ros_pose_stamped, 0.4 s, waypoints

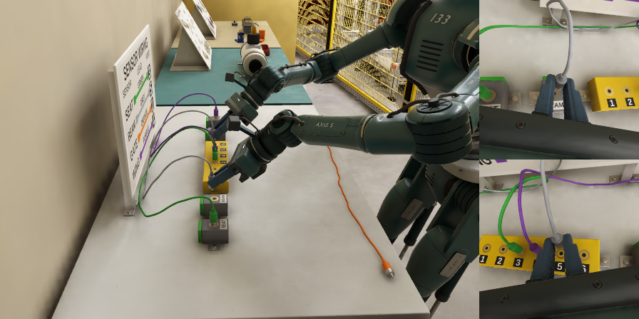R 622 -70 87, 73 22 -65, 28 -96 -1, 14. L 618 193 86, 73 -17 -66, -22 -98 1, 14. Base. Camera 590 1045 568, -3 -89 -45, -100 3 0
right_pose: {position: {x: 0.6221, y: -0.0695, z: 0.0869}, orientation: {x: -0.900, y: -0.124, z: -0.413, w: 0.063}}
right_gripper: {position: 0.0135}
left_pose: {position: {x: 0.6181, y: 0.1935, z: 0.0855}, orientation: {x: 0.906, y: -0.099, z: 0.409, w: 0.048}}
left_gripper: {position: 0.0135}
base: {forward: 0.0000, left: 0.0000, turn_left: 0.000}

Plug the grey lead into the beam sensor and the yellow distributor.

right_pose: {position: {x: 0.6179, y: -0.0659, z: 0.0761}, orientation: {x: -0.900, y: -0.124, z: -0.413, w: 0.063}}
right_gripper: {position: 0.0002}
left_pose: {position: {x: 0.6143, y: 0.1961, z: 0.0771}, orientation: {x: 0.906, y: -0.099, z: 0.409, w: 0.048}}
left_gripper: {position: 0.0000}
base: {forward: 0.0001, left: 0.0000, turn_left: 0.000}
